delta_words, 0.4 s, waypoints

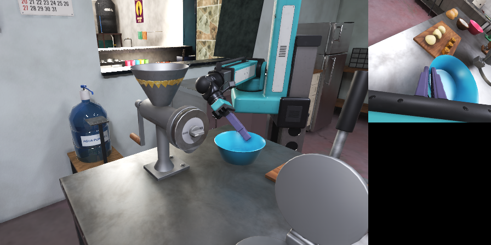R 232 363 789, 57 61 -55, -43 -35 -83, 7. Camera 445, 0 36 93, 100 1 0

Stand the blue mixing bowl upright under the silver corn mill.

R left 78 down 6 near 109 tipnear 1 cw 29 close 7
